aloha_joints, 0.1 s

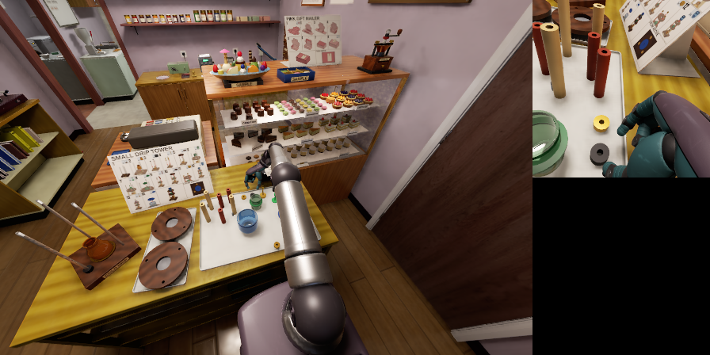R joints 10 79 -9 32 49 88 -83, 671 -2 60, -37 16 -91, 38 92 0, 21, tips 15 21 125, 15 72 125, 6 44 75, -10 40 66, -22 39 59. Torso joints 705. Base. Camera 22 128 774, 68 -22 -70, -30 -95 0
[0.173, 1.377, -0.160, 0.559, 0.863, 1.541, -1.444, 0.22, 0.015, 0.021, 0.125, 0.015, 0.072, 0.125, 0.006, 0.044, 0.075, -0.010, 0.040, 0.066, -0.022, 0.039, 0.059, 0.705, 0.000, 0.000, 0.000]

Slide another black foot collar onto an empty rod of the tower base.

[0.171, 1.376, -0.160, 0.575, 0.863, 1.530, -1.454, 0.22, 0.015, 0.021, 0.124, 0.015, 0.072, 0.125, 0.006, 0.044, 0.075, -0.010, 0.041, 0.067, -0.021, 0.039, 0.059, 0.705, 0.000, 0.000, 0.000]
